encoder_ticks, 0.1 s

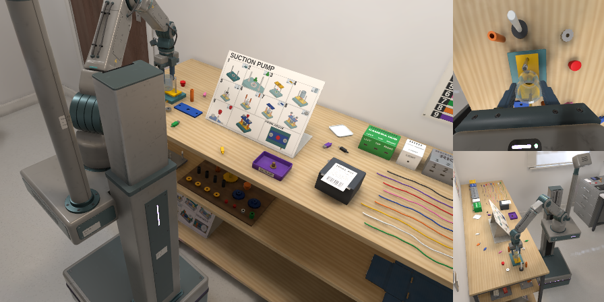R joints 58 39 -4 90 4 51 -70, 328 -491 87, 0 2 -100, 10 -100 -2, 49. Torso joints 503. Base. Camera -739 370 751, 49 -62 -62, -75 -66 7
2713,2494,1998,3077,2093,2633,1251,49,503,0,0,2048

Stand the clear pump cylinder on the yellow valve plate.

2714,2499,1998,3079,2093,2626,1251,39,503,0,0,2048
